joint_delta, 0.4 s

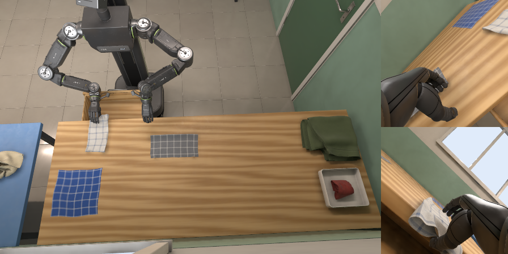R joints 45 47 -89 119 -35 -72 99, 513 -126 792, 67 3 -75, 74 3 67, 57, tips 13 5 105, 18 75 105, 4 75 105, -10 72 102, -23 73 92. L joints 81 55 -89 113 50 -67 63, 546 194 871, 0 0 -100, -100 5 0, 44, tips 13 -11 104, 18 -68 105, 3 -67 105, -10 -68 102, -23 -69 92. Torso joints 641. Base. Camera 1181 428 2217, -38 2 -92, 5 100 0

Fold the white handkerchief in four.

R506506507518513494486492t499503500i500496500m500496500r499498500l500500500 L500500500500500500500501t500500500i500500500m500500500r500500500l500501500 B500500500
